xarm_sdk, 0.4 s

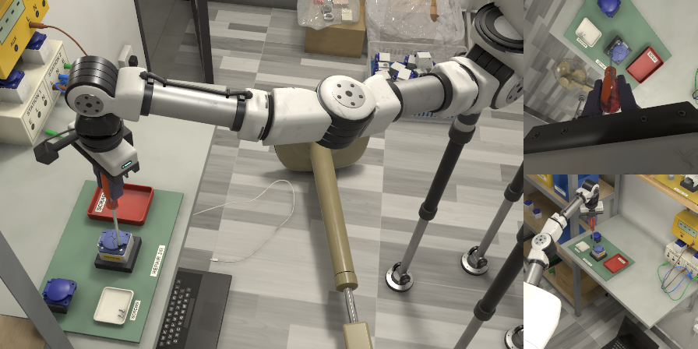R 948 18 263, 9 -1 -100, 49 -87 5, 22. Base. Camera 883 662 1066, -18 -59 -79, -96 29 0
arm.set_servo_cartesian([947.8, 18.3, 263.0, 176.9, -3.9, 29.9])
arm.set_gripper_position(172)
base.move(0.0, 0.0, 0.0)

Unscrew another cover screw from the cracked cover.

arm.set_servo_cartesian([948.3, 18.6, 251.2, 176.8, -3.9, 31.0])
arm.set_gripper_position(0)
